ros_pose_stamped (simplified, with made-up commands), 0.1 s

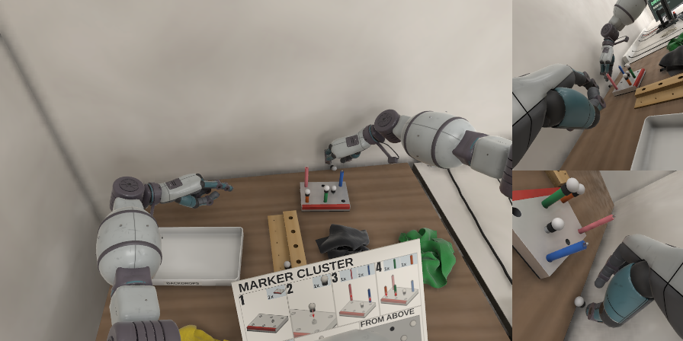R 951 -228 64, 50 1 -86, 13 99 9, 17, tips 21 32 153, 23 84 155, 9 54 92. L 824 250 121, 16 -47 -87, -27 83 -49, 0, tips 44 -96 117, 40 -136 150, 8 -50 80. Base. Camera 28 240 931, 73 -14 -66, -24 -97 -6
right_pose: {position: {x: 0.9513, y: -0.2284, z: 0.0638}, orientation: {x: 0.075, y: 0.962, z: 0.024, w: 0.260}}
right_gripper: {position: 0.0168}
right_thumb: {thumb_x: 0.0209, thumb_y: 0.0320, thumb_z: 0.1535}
right_index: {index_x: 0.0230, index_y: 0.0841, index_z: 0.1550}
right_middle: {middle_x: 0.0089, middle_y: 0.0543, middle_z: 0.0924}
left_pose: {position: {x: 0.8239, y: 0.2495, z: 0.1211}, orientation: {x: -0.154, y: 0.955, z: -0.251, w: 0.042}}
left_gripper: {position: 0.0000}
left_thumb: {thumb_x: 0.0441, thumb_y: -0.0955, thumb_z: 0.1171}
left_index: {index_x: 0.0398, index_y: -0.1364, index_z: 0.1495}
left_middle: {middle_x: 0.0077, middle_y: -0.0500, middle_z: 0.0801}
base: {forward: 0.0000, left: 0.0000, turn_left: 0.000}

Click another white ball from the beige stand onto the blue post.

right_pose: {position: {x: 0.9548, y: -0.2283, z: 0.0464}, orientation: {x: 0.076, y: 0.962, z: 0.021, w: 0.261}}
right_gripper: {position: 0.0166}
right_thumb: {thumb_x: 0.0208, thumb_y: 0.0313, thumb_z: 0.1532}
right_index: {index_x: 0.0229, index_y: 0.0844, index_z: 0.1550}
left_pose: {position: {x: 0.8236, y: 0.2496, z: 0.1203}, orientation: {x: -0.154, y: 0.955, z: -0.252, w: 0.042}}
left_thumb: {thumb_x: 0.0440, thumb_y: -0.0954, thumb_z: 0.1171}
left_index: {index_x: 0.0397, index_y: -0.1362, index_z: 0.1496}
left_middle: {middle_x: 0.0077, middle_y: -0.0500, middle_z: 0.0800}
base: {forward: -0.0001, left: 0.0000, turn_left: 0.000}
